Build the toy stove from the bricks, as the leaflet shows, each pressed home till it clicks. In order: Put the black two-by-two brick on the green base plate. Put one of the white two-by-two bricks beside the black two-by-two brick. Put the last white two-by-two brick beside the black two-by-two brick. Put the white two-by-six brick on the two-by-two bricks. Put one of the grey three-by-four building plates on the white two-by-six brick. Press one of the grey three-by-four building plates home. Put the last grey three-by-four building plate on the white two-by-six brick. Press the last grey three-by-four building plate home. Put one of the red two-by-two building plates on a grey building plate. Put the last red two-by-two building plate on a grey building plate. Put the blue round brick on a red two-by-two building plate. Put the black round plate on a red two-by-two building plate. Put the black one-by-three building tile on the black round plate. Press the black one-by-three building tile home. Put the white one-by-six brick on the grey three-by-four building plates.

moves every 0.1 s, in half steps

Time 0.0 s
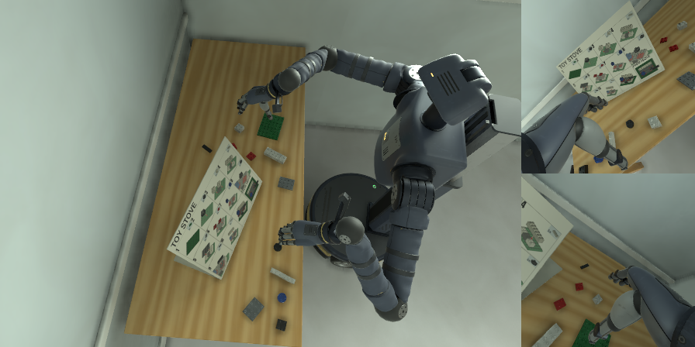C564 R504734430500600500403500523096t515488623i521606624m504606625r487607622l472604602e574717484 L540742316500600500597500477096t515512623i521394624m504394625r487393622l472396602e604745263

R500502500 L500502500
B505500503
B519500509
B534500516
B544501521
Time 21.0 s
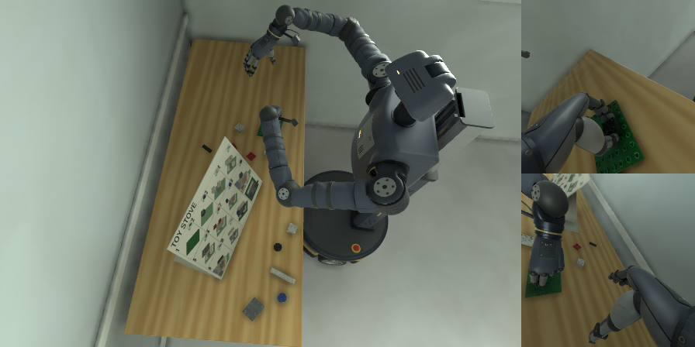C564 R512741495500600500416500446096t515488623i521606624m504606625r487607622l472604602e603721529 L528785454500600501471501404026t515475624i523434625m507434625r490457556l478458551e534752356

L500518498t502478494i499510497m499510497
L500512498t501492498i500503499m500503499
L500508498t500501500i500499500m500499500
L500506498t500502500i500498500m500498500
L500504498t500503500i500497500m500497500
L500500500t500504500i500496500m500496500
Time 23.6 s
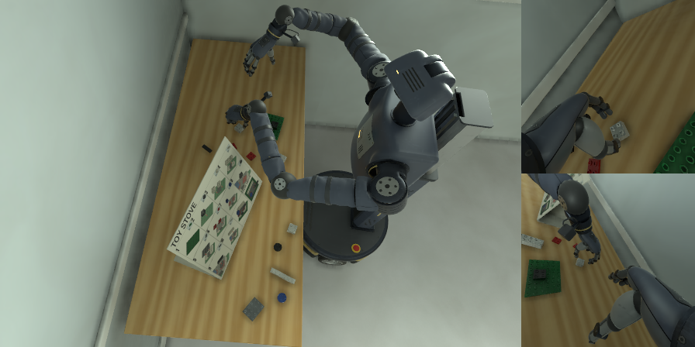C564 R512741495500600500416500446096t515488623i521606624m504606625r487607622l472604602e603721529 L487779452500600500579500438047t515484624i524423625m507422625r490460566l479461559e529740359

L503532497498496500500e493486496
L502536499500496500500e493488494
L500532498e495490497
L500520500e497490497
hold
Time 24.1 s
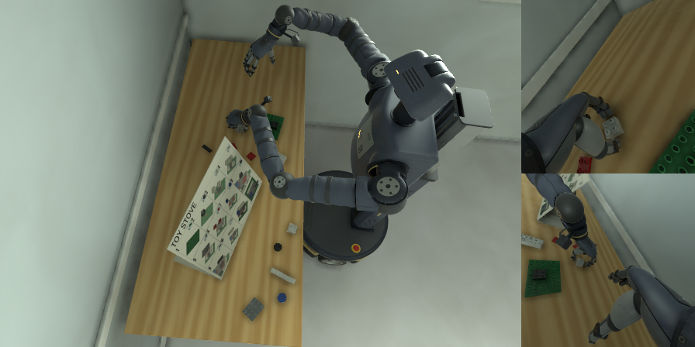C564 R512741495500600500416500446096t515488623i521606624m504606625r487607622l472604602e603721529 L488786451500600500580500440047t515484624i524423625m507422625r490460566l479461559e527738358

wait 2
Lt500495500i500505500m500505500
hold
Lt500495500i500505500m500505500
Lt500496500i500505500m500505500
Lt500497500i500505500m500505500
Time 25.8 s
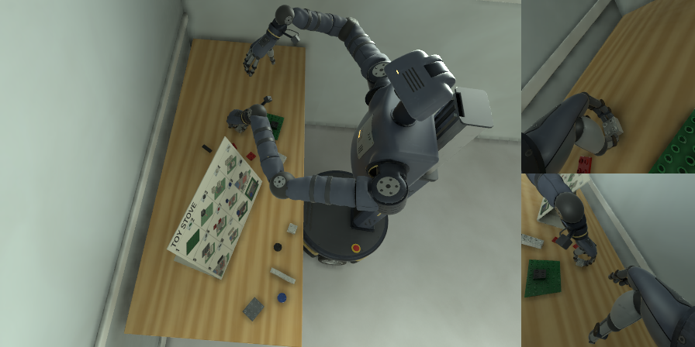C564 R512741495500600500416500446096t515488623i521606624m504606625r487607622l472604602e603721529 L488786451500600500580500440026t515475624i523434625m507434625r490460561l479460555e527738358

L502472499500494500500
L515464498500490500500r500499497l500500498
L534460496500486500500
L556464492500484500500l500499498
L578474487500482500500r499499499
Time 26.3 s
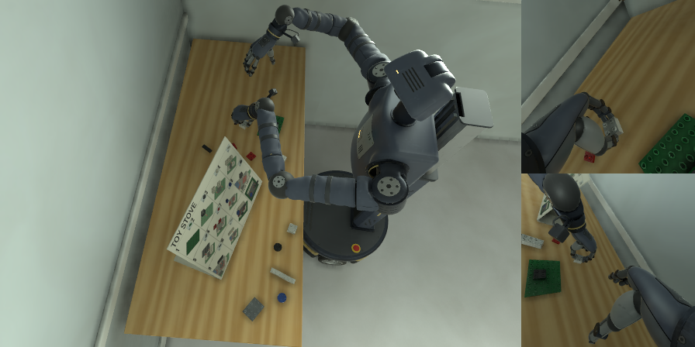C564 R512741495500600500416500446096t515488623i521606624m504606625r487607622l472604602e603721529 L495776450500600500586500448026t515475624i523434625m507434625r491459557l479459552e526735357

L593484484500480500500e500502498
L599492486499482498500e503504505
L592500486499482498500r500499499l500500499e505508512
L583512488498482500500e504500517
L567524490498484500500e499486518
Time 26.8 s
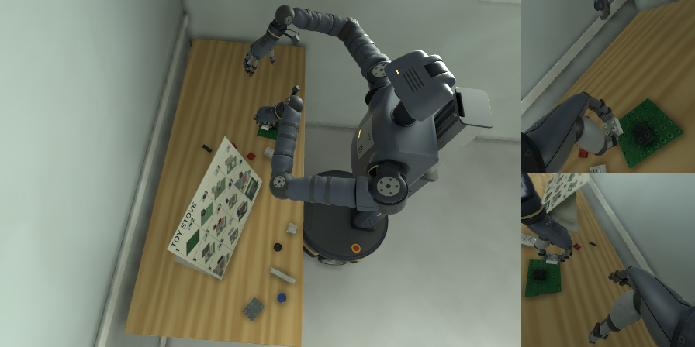C564 R512741495500600500416500446096t515488623i521606624m504606625r487607622l472604602e603721529 L519774447500600501593501464026t515475624i523434625m507434625r490458556l478458551e527737358

L543534494498486500500e497480514
L519538497499490498500e499490510
L507534498e501500502
L502524499
hold
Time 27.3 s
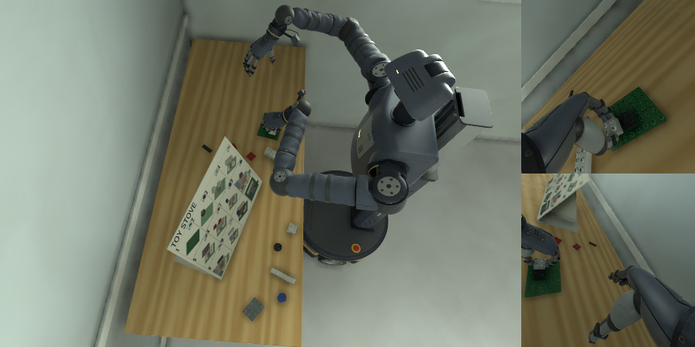C564 R512741495500600500416500446096t515488623i521606624m504606625r487607622l472604602e603721529 L525782446500600500596500471026t515475624i523434625m507434625r490458556l478458551e527736360

L500506500
hold
L500502500
L500502500
L501504502500498500500
hold
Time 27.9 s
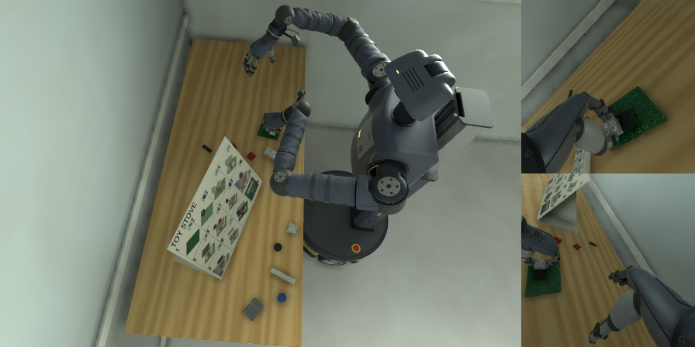C564 R512741495500600500416500446096t515488623i521606624m504606625r487607622l472604602e603721529 L525782446501600500596499472026t515475624i523434625m507434625r490458556l478458551e528736360

L499506504500498500500
L500508502
L500510500
L500508500
hold
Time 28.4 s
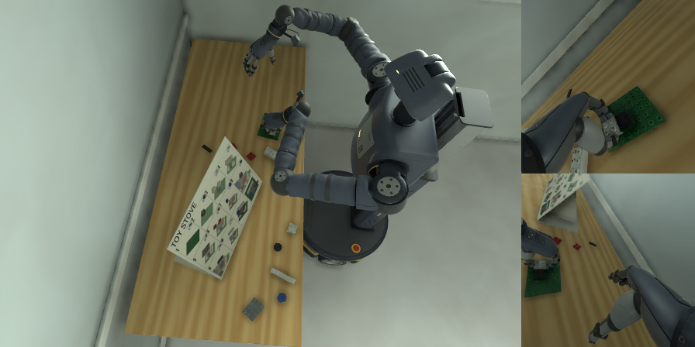C564 R512741495500600500416500446096t515488623i521606624m504606625r487607622l472604602e603721529 L525784446501600500596499472026t515475624i523434625m507434625r490458556l478458551e528737361

hold
L500502500
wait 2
L500502500500502500500
L498504500
L498506500
L500512500
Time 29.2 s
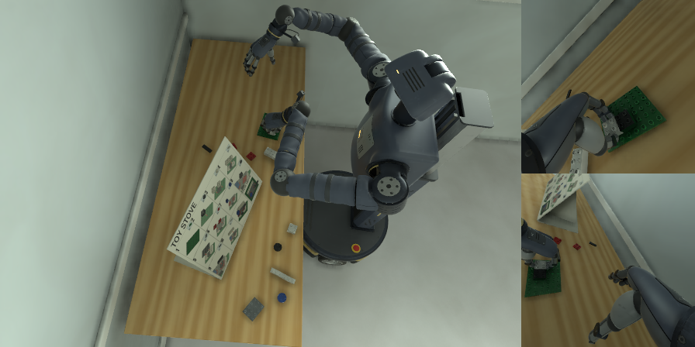C564 R512741495500600500416500446096t515488623i521606624m504606625r487607622l472604602e603721529 L525784446501600500596499472026t515475624i523434625m507434625r490458556l478458551e528737361

L500516500
L500520498
L500522498
L500522500
L500524500
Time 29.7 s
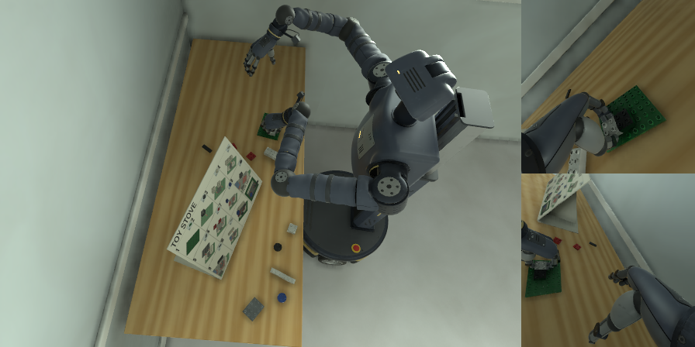C564 R512740495500600500416500446096t515488623i521606624m504606625r487607622l472604602e603721529 L525785447500600501596500472026t514475624i523435625m507434624r490458556l478458551e528738360

L500524498
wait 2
L500518498t502485496i499507498m499507498
L500514498t501500500i500501500m500501500
L500510498t500501500i500499500m500499500
L500506498t500502500i500497500m500497500
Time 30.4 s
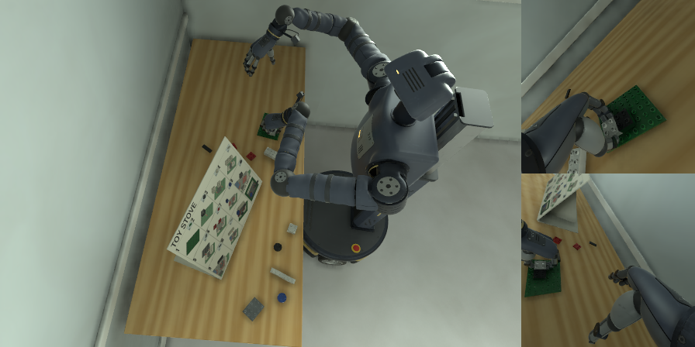C564 R512741495500600500416500446096t515488623i521606624m504606625r487607622l472604602e603721529 L524785447500600500596500472029t515478624i523434625m507433625r490458556l478458551e528738360

L500502498t500503500i500496500m500496500
L500500498t500507500i500490500m500492500r500501502l500501501
L500494500i500489500m500492500r500503503l501503503
L500486500500502500500t500503500i500493500r500501506l501502505
L501472494500508500500i500498500r500500504
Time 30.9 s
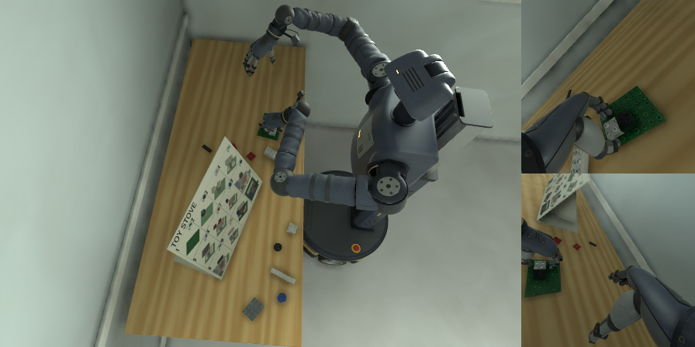C564 R512741495500600500416500446096t515488623i521606624m504606625r487607622l472604602e603721529 L525783446501600500595499470046t514484624i523422625m507423625r490460561l479461555e528737360

L502462484500516500500i500501500r500500503l500500502e482470475
L506464462500528500500r500500502l500500503e476468447
L509468438500536500500r500500502e476474415
L511478416502540500500m500500501r500500502e481480388
L512486404500542500500r500500502l500500502
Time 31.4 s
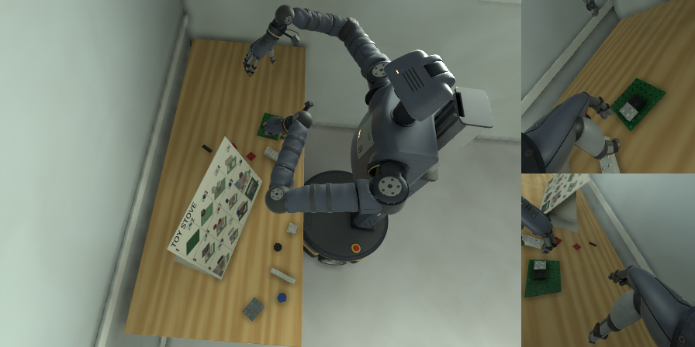C564 R512741495500600500416500446096t515488623i521606624m504606625r487607622l472604602e603721529 L527774431500600500583500444046t514484624i523423625m507423625r490460564l478461558e523731343

L514494398500542500500r500500502
L516498399500542498500
L516502397499542498500l501500500
L514502396499542498500e538470365
L514504398500542500500e550462368
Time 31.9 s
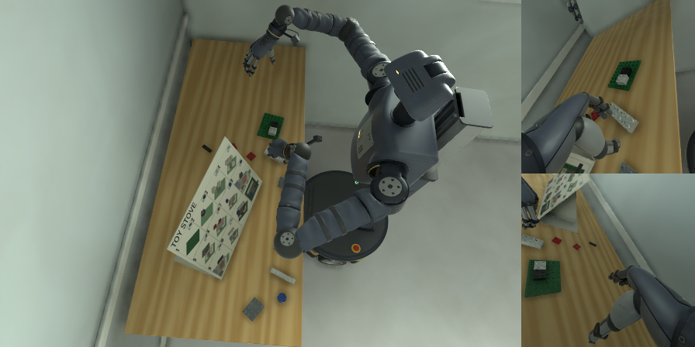C564 R512741495500600500416500446096t515488623i521606624m504606625r487607622l472604602e603721529 L531773403500600500554500416046t514484624i523423625m507423626r490460566l479461559e528727306

L514504398500542500500
L516506399500542498500
L515506399499540498500
L514506398498540500500
L514508398500542498500
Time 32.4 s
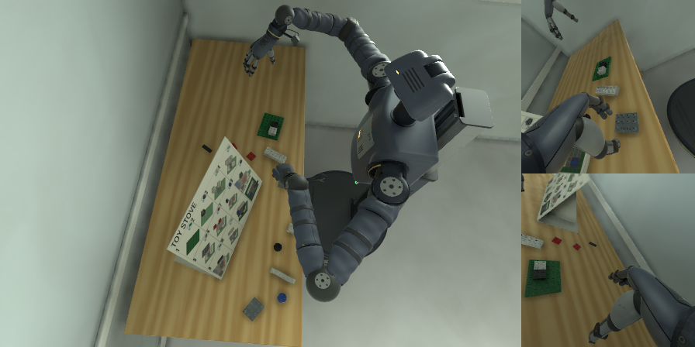C564 R512741495500600500416500446096t515488623i521606624m504606625r487607622l472604602e603721529 L535774376499600500519500402046t514484624i523423625m507423626r490460566l479461559e549718276

L512508398500542498500
L512508398500542500500
L514510398498542500500
L514512398499542498500
L512512404499542498500
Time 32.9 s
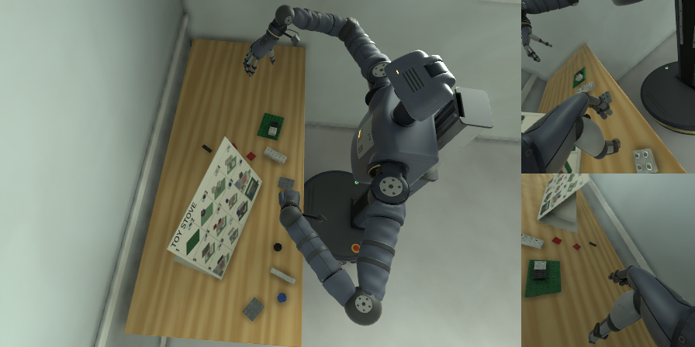C564 R512741495500600500416500446096t515488623i521606624m504606625r487607622l472604602e603721529 L539775349499600501480501402046t514484624i523423625m507423626r490460566l479461559e572713262

L512514412499542498500
L510518430499534498500
L507522448499524498500
L503516472499514498500
hold
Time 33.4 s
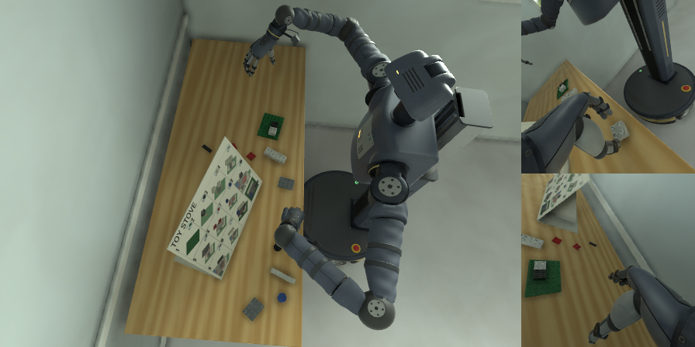C564 R512741495500600500416500446096t515488623i521606624m504606625r487607622l472604602e603721529 L541779335500600501458501409046t514484624i523423625m507423626r490460566l479461559e580712259

hold
hold
L500518500498498501500
L500534500498496501500
L500538498
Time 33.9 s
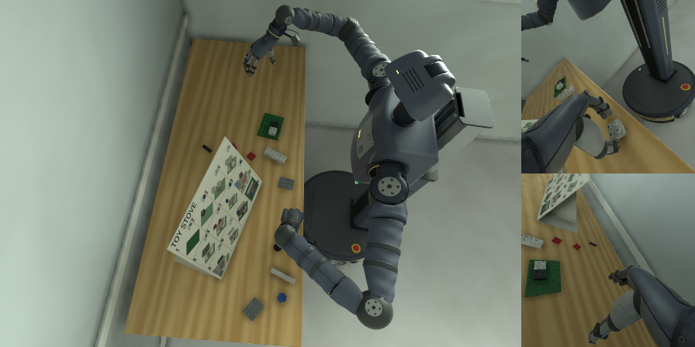C564 R512741495500600500416500446096t515488623i521606624m504606625r487607622l472604602e603721529 L541782335500600500459500409046t514484624i523423625m507423626r490460566l479461559e579713259

L500530500500498500500
L500518500
L500508500
hold
hold
Lt501496500i500504500m500505500
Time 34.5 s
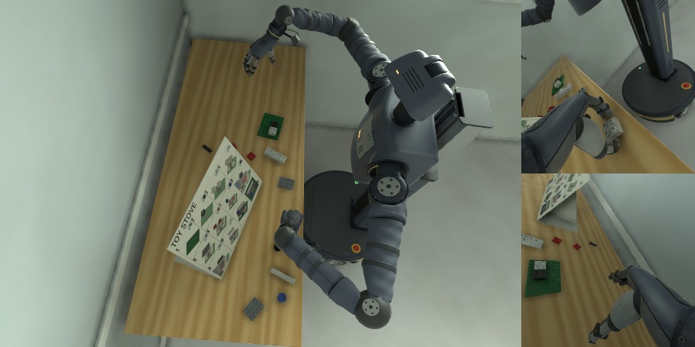C564 R512741495500600500416500446096t515488623i521606624m504606625r487607622l472604602e603721529 L541786335500600500460500408045t514484624i523423625m507423626r490460566l479461559e578714260

Lt501495500
Li500505500m500506500
Lt500496500i500504500m500506500
Lt500497500i500504500m500506500
Lt500497500i500504500m500506500
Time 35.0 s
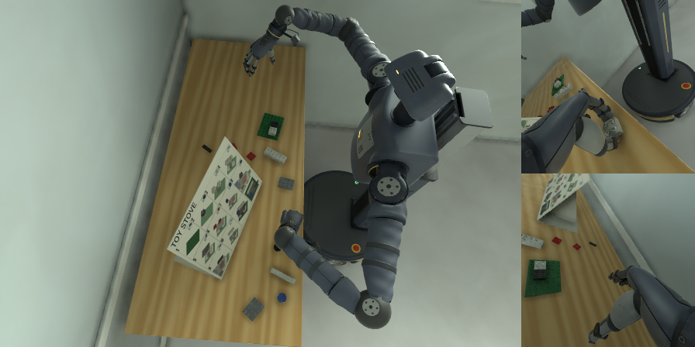C564 R512741495500600500416500446096t515488623i521606624m504606625r487607622l472604602e603721529 L541786335500600500460500408031t515478624i523430625m507433626r490460566l479461559e578714260

Lt500496500i501504500m500503499
Lt500501500i501504500m500500499
Li500504500
Lt500494499i499501500m500503499
Lt501481496i499505498m499509497r500500498l500500498
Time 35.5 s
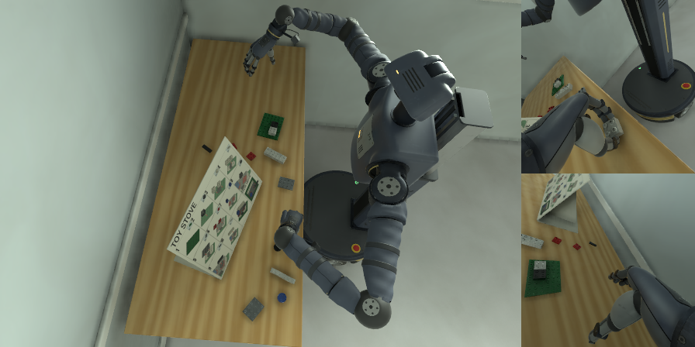C564 R512741495500600500416500446096t515488623i521606624m504606625r487607622l472604602e603721529 L541786335500600500460500408028t515477624i524434625m507434625r490460566l479461559e578713260

Lt502472492i499510497m499513496r500500497
Lt503471491i498513496m499514495r500500497l501500497
L500498500i498514496m499515494r500500497
L500492500500498500500t502472491r500500497l501499498
L500480506500492500500r500500497l500500498
